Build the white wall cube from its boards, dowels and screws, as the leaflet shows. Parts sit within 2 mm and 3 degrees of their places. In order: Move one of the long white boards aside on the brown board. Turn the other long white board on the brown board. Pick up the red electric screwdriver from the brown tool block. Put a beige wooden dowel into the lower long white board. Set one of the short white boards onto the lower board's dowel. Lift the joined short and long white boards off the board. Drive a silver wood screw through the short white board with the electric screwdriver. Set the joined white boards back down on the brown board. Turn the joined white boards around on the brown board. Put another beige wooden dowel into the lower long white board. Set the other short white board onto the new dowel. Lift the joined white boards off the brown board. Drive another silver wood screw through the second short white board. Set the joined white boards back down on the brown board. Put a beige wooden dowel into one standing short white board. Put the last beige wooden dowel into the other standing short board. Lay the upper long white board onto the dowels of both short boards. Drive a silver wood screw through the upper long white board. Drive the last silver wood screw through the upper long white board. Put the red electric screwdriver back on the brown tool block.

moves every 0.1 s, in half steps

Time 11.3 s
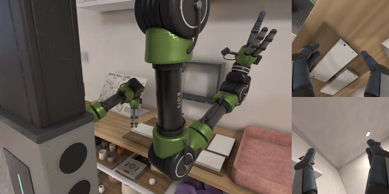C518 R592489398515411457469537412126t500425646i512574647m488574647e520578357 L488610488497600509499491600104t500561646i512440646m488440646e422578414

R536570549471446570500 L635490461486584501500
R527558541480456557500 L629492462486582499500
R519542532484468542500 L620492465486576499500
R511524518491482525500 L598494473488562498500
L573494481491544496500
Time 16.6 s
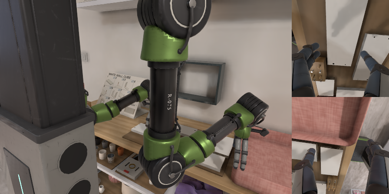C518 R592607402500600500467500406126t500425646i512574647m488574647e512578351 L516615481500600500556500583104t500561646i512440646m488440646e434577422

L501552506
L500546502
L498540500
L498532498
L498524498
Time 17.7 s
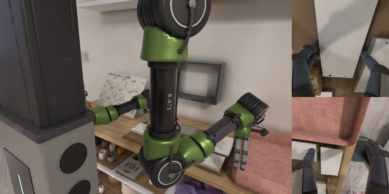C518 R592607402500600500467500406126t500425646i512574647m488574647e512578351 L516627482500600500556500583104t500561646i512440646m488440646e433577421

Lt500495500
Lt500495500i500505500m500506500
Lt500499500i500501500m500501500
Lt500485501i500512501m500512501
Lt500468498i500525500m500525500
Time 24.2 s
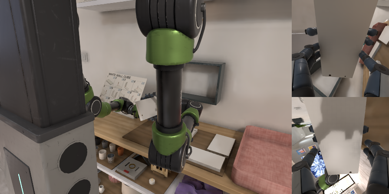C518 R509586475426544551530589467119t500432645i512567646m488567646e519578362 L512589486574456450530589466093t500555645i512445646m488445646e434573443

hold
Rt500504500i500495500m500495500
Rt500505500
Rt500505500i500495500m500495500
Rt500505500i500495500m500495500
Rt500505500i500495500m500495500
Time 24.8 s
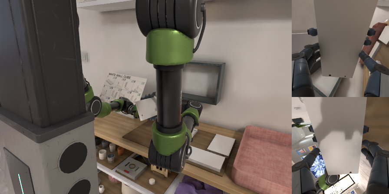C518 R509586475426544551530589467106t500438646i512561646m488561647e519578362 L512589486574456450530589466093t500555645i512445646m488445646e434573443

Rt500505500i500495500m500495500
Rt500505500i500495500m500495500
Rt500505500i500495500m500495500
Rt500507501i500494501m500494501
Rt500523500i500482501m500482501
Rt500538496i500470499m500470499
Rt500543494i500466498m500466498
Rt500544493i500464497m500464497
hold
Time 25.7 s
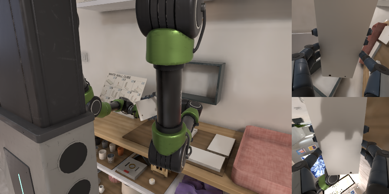C518 R509586475426544551530589467093t500446645i512556646m488556646e519578362 L512589486574456450530589466094t500556645i512445646m488444646e434573443

hold
Ri500463497m500463497 L498498498t500477499i500519500m500519500
Lt500499500i500500501m500500501
Lt500501500i500498500m500498500
Lt500502500i500497500m500497500
Lt500503501i500497500m500497500
Lt500508500i500493500m500493500
Lt500512500i500491500m500491500
Lt500508500
hold
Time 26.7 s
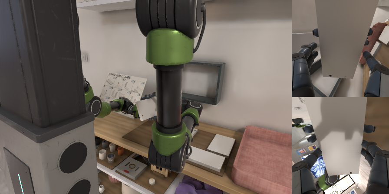C518 R509586475426544551530589467093t500446645i512556646m488556646e519578362 L512589486574456450530589466118t500569645i512434647m488434647e434573443

Lt500500501
L496502501
L487506506t500499500
L473514515
L459522525
L454526530
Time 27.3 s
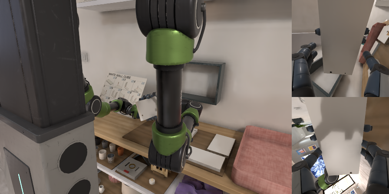C518 R509586475426544551530589467093t500446645i512556646m488556646e519578362 L509591488574456450530589466118t500568645i512433647m488433647e434572445

L457524527
L468516519
L482508509
hold
hold
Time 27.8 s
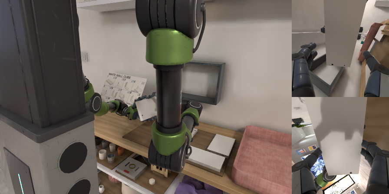C518 R509586475426544551530589467093t500446645i512556646m488556646e519578362 L503595492574456450530589466118t500568645i512433647m488433647e433571449

hold
L490496510502496498500
L477490524504492499500
L456482551509484497500
L436474574511476498500
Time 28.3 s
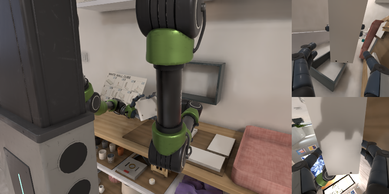C518 R509586475426544551530589467093t500446645i512556646m488556646e519578362 L499593497576456453533590470118t500568645i512433647m488433647e432571450

L420468595513470498500
L410464606513466498500
L410464606512466500500
L415466601510468500500
L431472581508474499500
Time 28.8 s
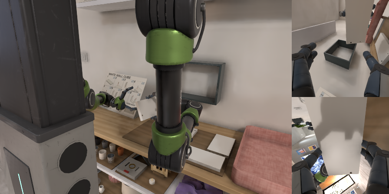C518 R509586475426544551530589467093t500446645i512556646m488556646e519578362 L482587518585459467538591485118t500568645i512433647m488433647e425569455

R500498498 L449478558506482499500
L472486532
L487492514
L496496501500498500500
hold
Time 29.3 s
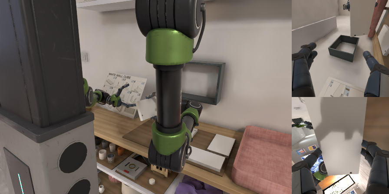C518 R509586475426544551530589467093t500446645i512556646m488556646e519578362 L477585524587460471539591489118t500568645i512433647m488433647e422567459

hold
L500498498
R498502498501500496500
R494508497500496488500
R487520496500490476500
R477532494499482461500
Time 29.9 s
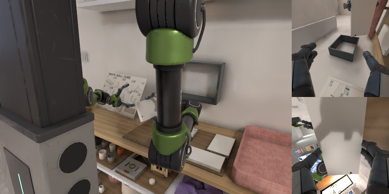C518 R508588475427548550535588467093t500446645i512556646m488556646e519577363 L477585524587460472539591489118t500568645i512433647m488433647e422567459

R467546494497474447500
R461556493495468436500
R458562495494462432500
R457562492494460432500
R457564492492456433500
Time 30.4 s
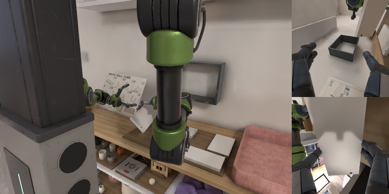C518 R501600474444576534573564477093t500446645i512556646m488556646e519577369 L477585524587460472539591489118t500568645i512433647m488433647e422567459

R457564492490456433500
R456564494487454435500
R454562494485454436500
R456560494483454438500
R459556493480456442500
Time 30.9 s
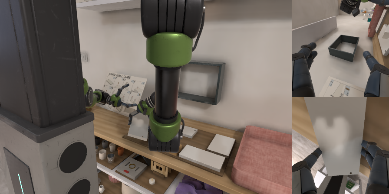C518 R492614473476596513597524500093t500446645i512556646m488556646e516574380 L477585524587460472539591489118t500568645i512433647m488433647e422567459

R465546494480462452500
R474534495484472463500
R482520497490482476500
R492510497494490487500
hold
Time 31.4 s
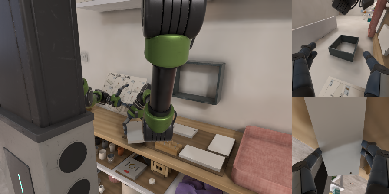C518 R488621472500600500598500518093t500446645i512556646m488556646e511571389 L477585524587460472539591489118t500568645i512433647m488433647e422567459

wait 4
R500496498
hold
hold
R501502496
R501508496502500502500
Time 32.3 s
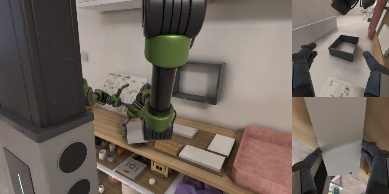C518 R488622472500600499598500519093t500446645i512556646m488556646e511571389 L477585524587460472539591489118t500568645i512433647m488433647e422567459

R501518496504500503500
R500526498
R500526498506502503500
R500520498
hold
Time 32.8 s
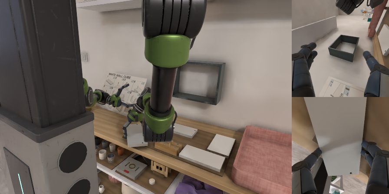C518 R488626472499600502598501518093t500446645i512556646m488556646e512571388 L477585524587460472539591489118t500568645i512433647m488433647e422567459

R500504498
hold
hold
hold
hold
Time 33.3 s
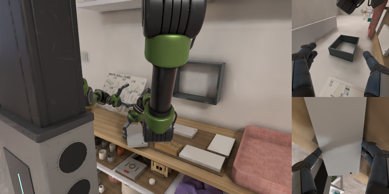C518 R488627472499600502598501518093t500446645i512556646m488556646e512571388 L477585524587460472539591489118t500568645i512433647m488433647e422567459

Rt500541494i500465497m500465497
Rt500520500i500483501m500483501
Rt500499500i500500501m500500501
Rt500499500i500502500m500502500
Rt500498500i500503500m500503500
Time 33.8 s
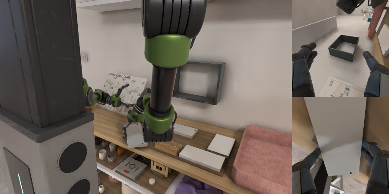C518 R488627472499600502598501518098t500443645i512558647m488558647e512571388 L477585524587460472539591489118t500568645i512433647m488433647e422567459

Rt500497500i500503500m500503500
Rt500491500i500508500m500508500
Rt500488500i500509500m500509500
Rt500491500i500506500m500506500
Rt500496500
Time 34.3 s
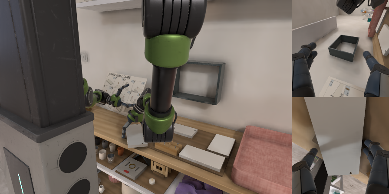C518 R488627472498600502598501518120t500431645i512568647m488568647e512571388 L477585524587460472539591489118t500568645i512433647m488433647e422567459

hold
R501492496t500501500
R501482496
R501464496
R500448498
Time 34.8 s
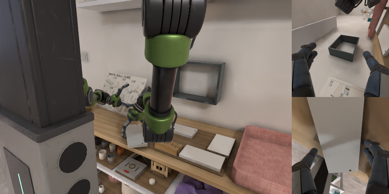C518 R488624472498600502598501518119t500432645i512568647m488568647e512571387 L477585524587460472539591489118t500568645i512433647m488433647e422567459

R498442498
R498448498
R500462498
hold
hold
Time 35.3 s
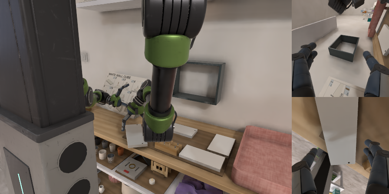C518 R488616472498600502598501518119t500432645i512568647m488568647e512571388 L477585524587460472539591489118t500568645i512433647m488433647e422567459

hold
hold
R502496498502490500500t500501500
R506494499506480499500t500506502i500496501m500496501
R514490502514464499500t500502500i500497500m500497500
R521486506523450496500t500506501i500496501m500496501
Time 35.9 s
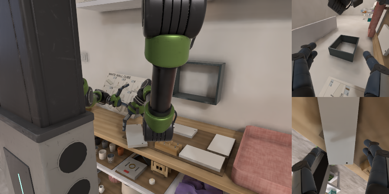C518 R489615472498600505596500527113t500435646i512565647m488565647e512571389 L477585524587460472539591489118t500568645i512433647m488433647e422567459

R528482505536442494500t500499499i500500499m500500499
R530482505546438490500
R530482503551438487500
R528484503552438481500t500498500m500501500
R528486505551438475500
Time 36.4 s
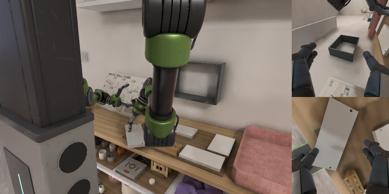C518 R494612474497594533577481561114t500434645i512565646m488565646e513573382 L477585524587460472539591489118t500568645i512433647m488433647e422567459

R528486505548436470500
R526488505543434465500
R524488504535432462500
R523490506530432457500
R523490506525430454500
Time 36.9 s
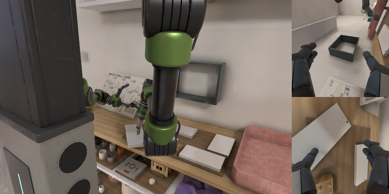C518 R499609477497582558536447577115t500434646i512565646m488565647e513576374 L477585524587460472539591489118t500568645i512433647m488433647e422567459

R523490506519430453500
R521490506513430451500
R523490506507430450500
R523490508503430450500
R523490508497430451500
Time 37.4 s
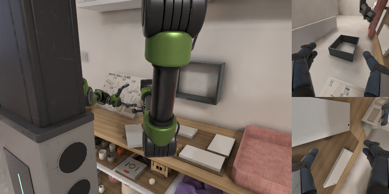C518 R504607479493578563479437575115t500434646i512565646m488565647e512576374 L477585524587460472539591489118t500568645i512433647m488433647e422567459

R525490509491430450500
R525488510484432450500
R527488511478432451500
R528488513472434454500
R532490516465436457500
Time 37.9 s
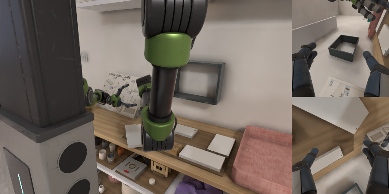C518 R509606481492586550428460557115t500434646i512565646m488565647e510574380 L477585524587460472539591489118t500568645i512433647m488433647e422567459

R534490516458438462500
R537490519451438467500
R541490520448438474500
R543492522447438480500
R545494520454434484500
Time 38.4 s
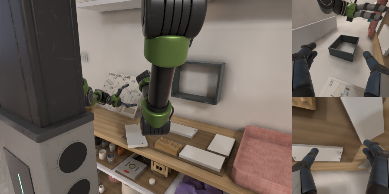C518 R516605485497598517404492527115t500434646i512565646m488565647e509567396 L477585524587460472539591489118t500568645i512433647m488433647e422567459

R547496521466428488500
R549498519479422492500
R553498520489418496500
R555502520496416497500
R559506523500414498500
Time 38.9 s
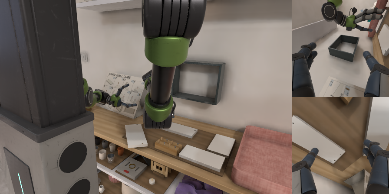C518 R526605489499600499403499475115t500434646i512565646m488565647e512565400 L477585524587460472539591489118t500568645i512433647m488433647e422567458

R565512524502414498500
R572516527502414498500
R580524531502418498500
R585528534502426498500
R578528532502444500500
